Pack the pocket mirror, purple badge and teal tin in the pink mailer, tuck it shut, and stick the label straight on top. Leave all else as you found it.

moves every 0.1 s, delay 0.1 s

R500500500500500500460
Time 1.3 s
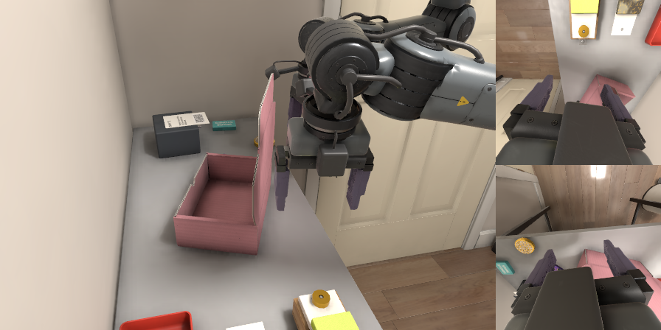C533 R530600439492600498530501405094e611546470 L524586359499599512400500498094e612549340

R492495512501491500460 L504501486498499503500
R480488530502477501460 L510504464496498508500
R474482534502467502460 L512504450494497513500
R475480526502464503464 L510501446493496516500
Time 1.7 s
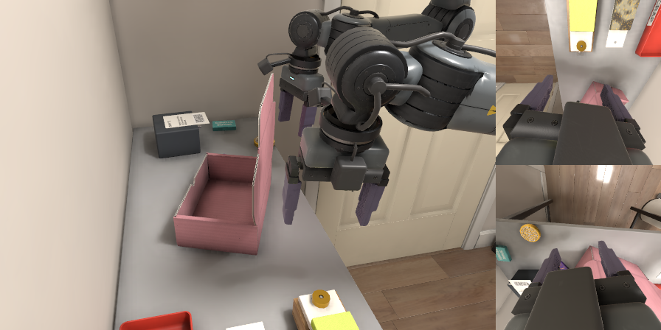C533 R525597447491600498551503414067e611546470 L527587349491599508400491496094e618549337

R476479516503464504500 L506499446492496515500
R477479509504464504500 L505498446492497512500
R476479503504463505500 L505497445493498508500
R477481499504463505500 L506497446495499506500
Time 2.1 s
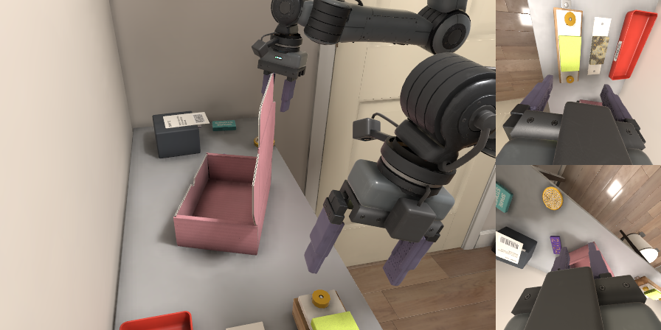C533 R513586454486599496592511462038e605548466 L530587321470595495405469493094e636548332

R477483495504464505500 L505498460496499503500
R477485493505464505500 L503499483
R477488489505464504500 L500499496499500500500
R477490487505464504500
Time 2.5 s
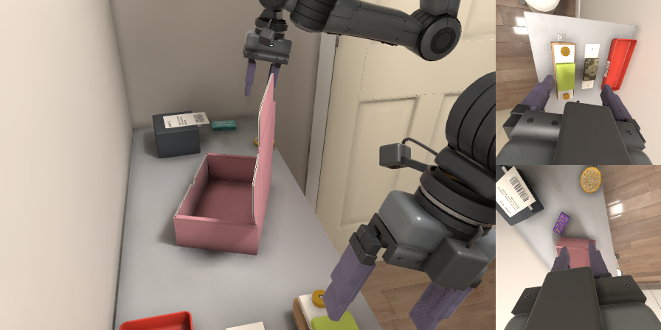C533 R504580451482598494598518511038e599549462 L531586311467594492406466494094e636548337

R476492485506464504500
R475494482507464504500
R475496481507464503500
R476498480507465502500
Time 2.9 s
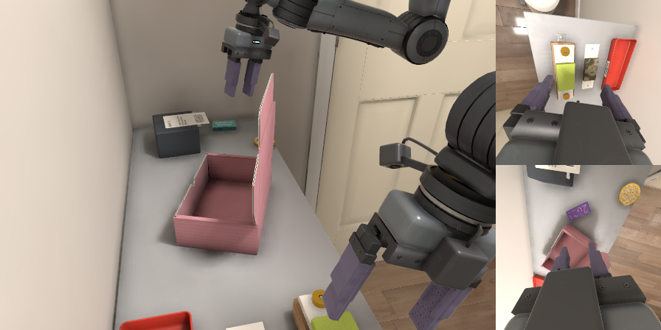C533 R492577443481598494571518568038e588549455 L531586311467594491406466494094e637548336

R477500478507464502500
R478502476507464501500
R479504474507464500500
R479506473506464500500
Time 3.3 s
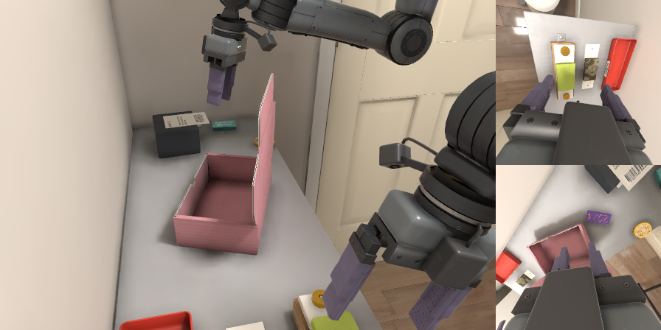C533 R483577434483598494530511595038e580548452 L531586311467594491406466494094e637548336

R481508471506465499500
R484510469506464499500
R486511468506464498500
R488514467506464497500
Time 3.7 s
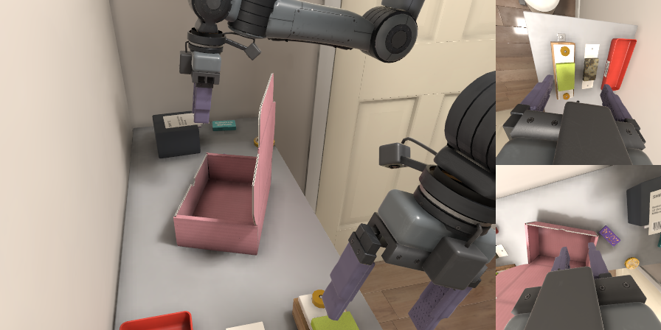C533 R475581421487599495475501597038e569546446 L531586311467594491406466494094e637548336

R489516466505464497500
R492518466504464497500
R494521467503464497500
R495524470503464496500
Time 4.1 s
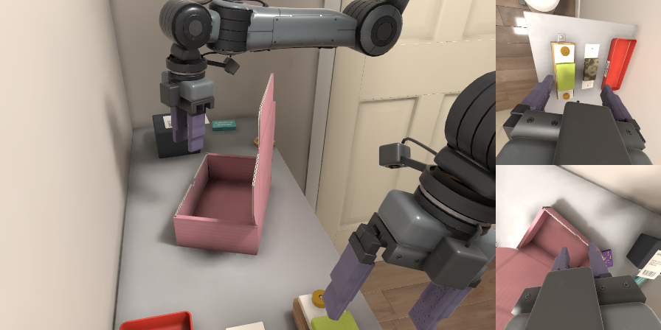C533 R470591404495600498423497563038e556539439 L531586311467594491406466494094e637548336

R497527475502464497500
R498530480501464497500
R500524489501474498500
R500510496500489500500
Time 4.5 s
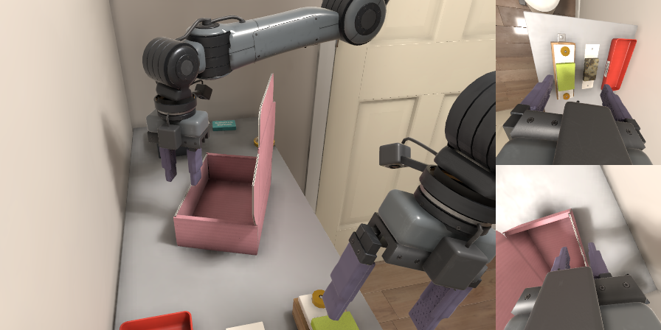C533 R469602395500600500402500521038e548534436 L531586311467594491406466494094e637548336

hold
hold
R500503500
R499518500
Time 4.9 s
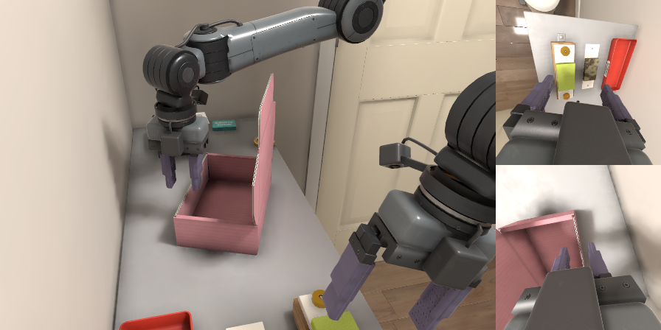C533 R469603395500600500401500516038e547534436 L531586311467594492406466494094e637548336

R499533500500500500462
R499531501
R499521501
R500511501
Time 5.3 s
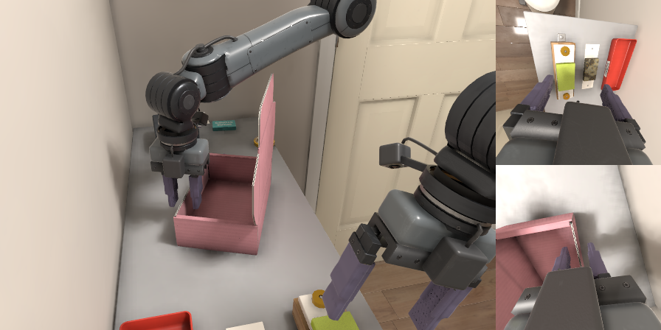C533 R469616395500600500401500516021e543530436 L531586311467594492406466494094e637548336

hold
hold
hold
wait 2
R495500500500511500500
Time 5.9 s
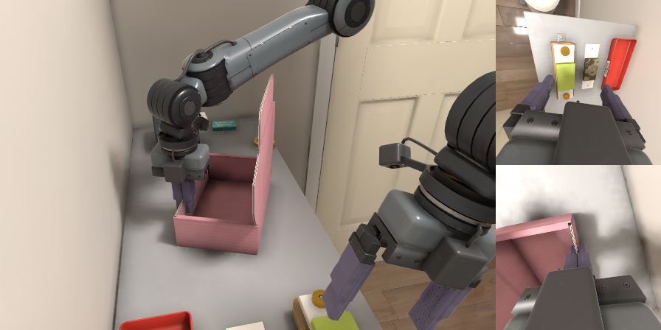C533 R469616395500600500401500516006e543530436 L531586311467594492406466494094e637548336

R491500501500522500500
R494503506500526500500
R497502511500527500500
R499502515500527500500
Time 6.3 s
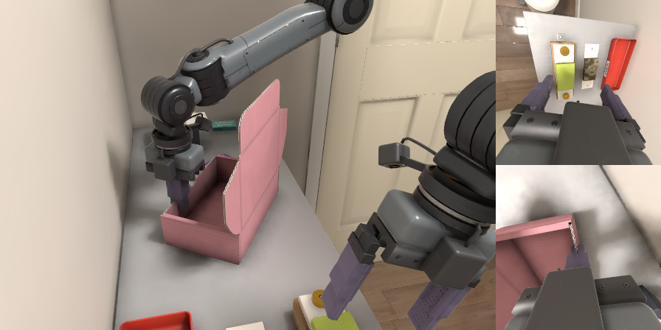C533 R466616396500600500409500541003e542529434 L531586311467594492406466494094e637548336

R500502517500526500500
R502501519500526500500
R504501520500526500500
R507501519500526500500
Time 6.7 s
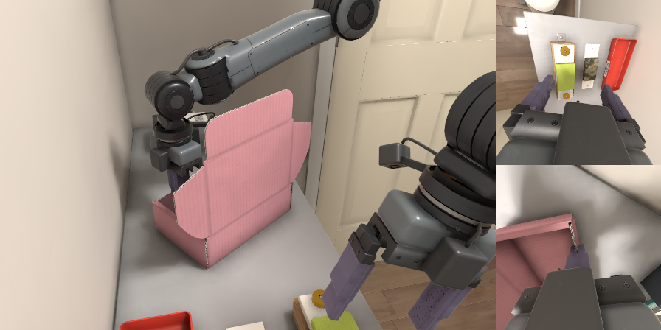C533 R466616403500600500432500573003e546533436 L531586311467594492406466494094e637548336

R508501518500526500500
R510501518500526500500
R512501517500526500500
R514501516500526500500
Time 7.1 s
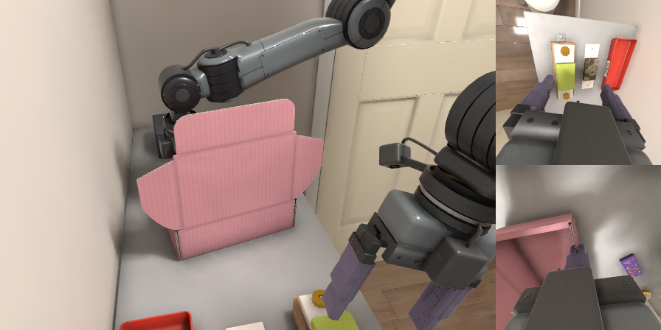C533 R469616411500600500466500594003e553538439 L531586311467594492406466494094e637548336

R515501514500526500500
R516501512500526500500
R518501511500526500500
R519501509500526500500
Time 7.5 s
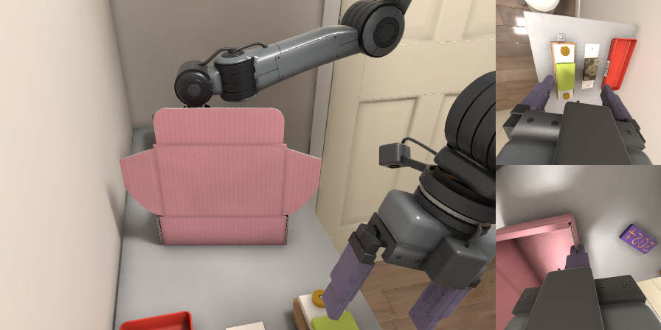C533 R476616418500600500505500600003e561542440 L531586311467594492406466494094e637548337

R519501507500526500500
R520501505500525500500
R521501503500525500500
R521501501500526500500
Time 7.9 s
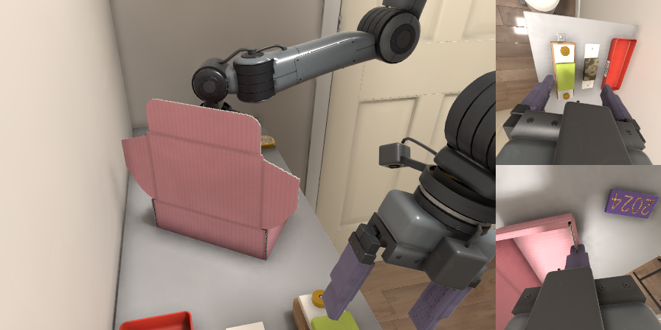C533 R485616421500600500548500588003e572546442 L531586311467594492406466494094e637548336

R521501499500526500500
R521501497500525500500
R520502495500525499500
R519502493500526500500
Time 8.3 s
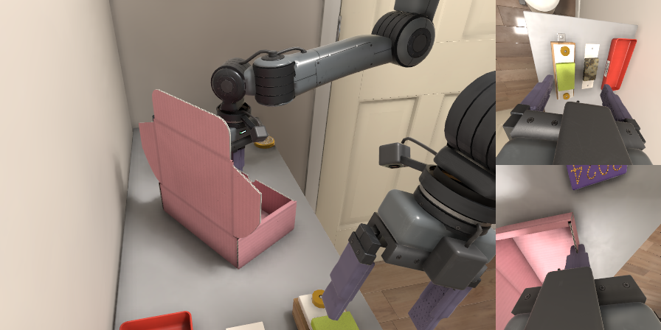C533 R494616421500600500575500566003e577547442 L531586311467594492406466494094e637548336

R519502492500526500500
R519502490500526499500
R517502488500524499532
R511502490500517500500
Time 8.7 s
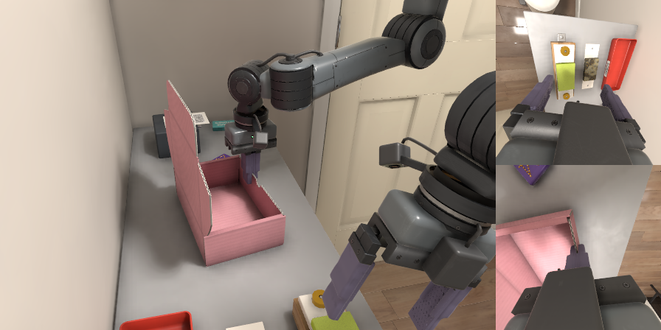C533 R502616418500600500595500532003e582548440 L531586311467594492406466494094e637548336

R506503495500509500500
hold
R502503499500501499500
hold
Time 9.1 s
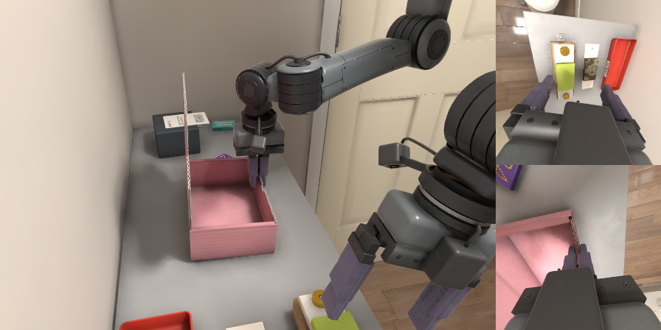C533 R505616415499600500599501515016e583548439 L531586311467594492406466494094e637548336

R499500499
hold
hold
hold
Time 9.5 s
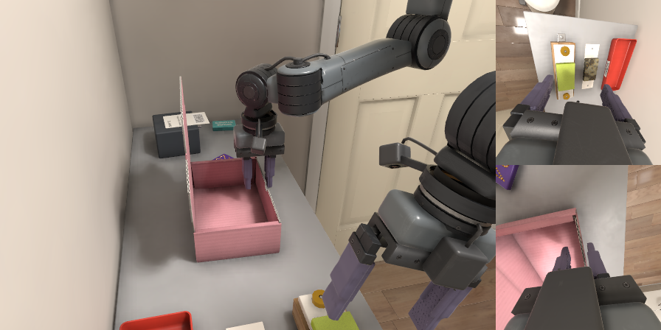C533 R505617415500600500599500515035e583547438 L531586311467594492406466494094e637548336

R498474503500500501500
R495450507501499502500
R490453521502496503500e478498560
R485468534502494504540
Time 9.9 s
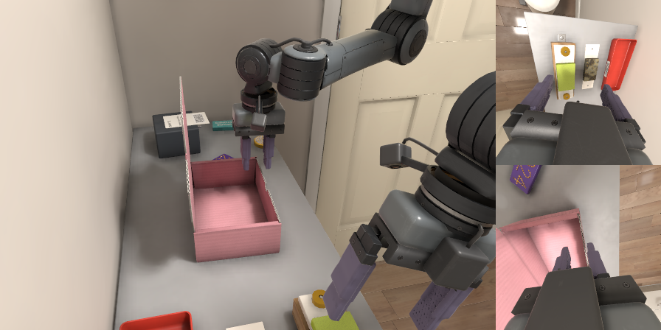C533 R503603417497600501599503516035e577548451 L531586311467594492406466494094e637548336

R483491543501493506540
R480510550501493507540
R484518554502494507540
R487516557503495506540
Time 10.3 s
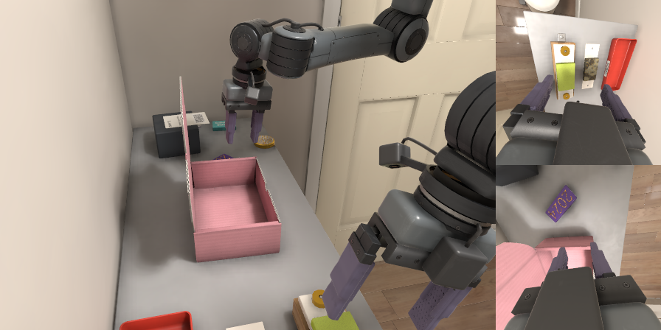C533 R494602440487599503595512527060e583549454 L531586311467594492406466494094e637548336

R490511560503496505532
R491506561503497505500
R493501561504499504500
R493497562504500503500
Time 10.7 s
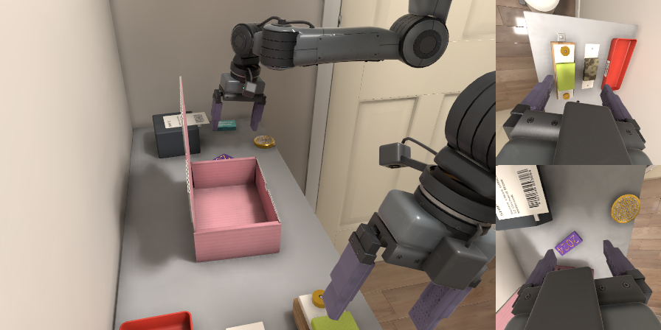C533 R490605466480598506593517532092e586549448 L531586311467594492406466494094e637548336

R493495562505501501500
R493495560506503500500
R491497560508508497500
R489503555510511494500
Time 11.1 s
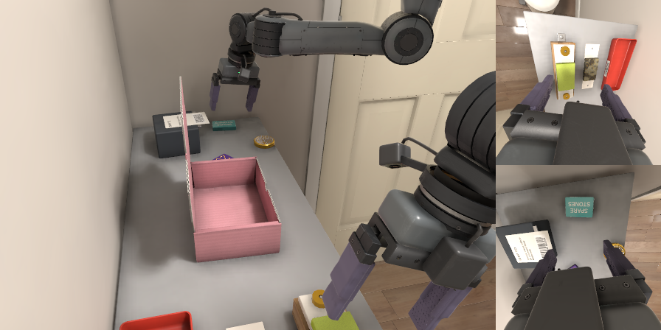C533 R488603490481597513594515530092e582549452 L531586311467594492406466494094e637548337

R485520535513513493500
R486535513513513493500
R492526501508508495500
R498508500503503498500
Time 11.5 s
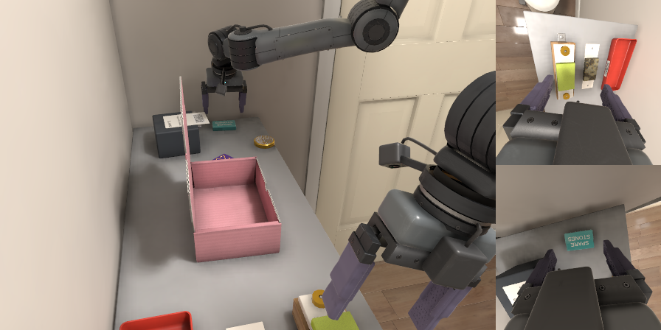C533 R482613503495594532599501513092e567545464 L531586311467594491406466494094e637548336

hold
hold
L500500499
hold
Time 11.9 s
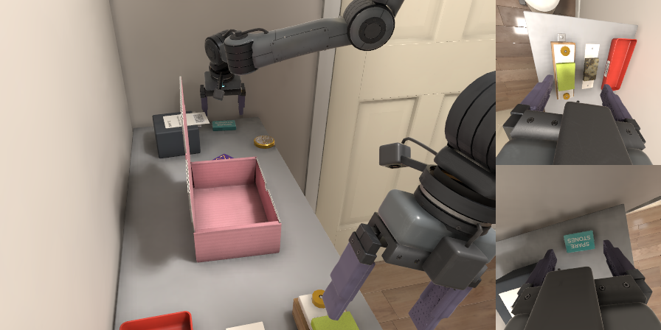C533 R482614503496594534599500512092e565544464 L531586311467594492406466494094e637548336

R500500499
hold
hold
hold
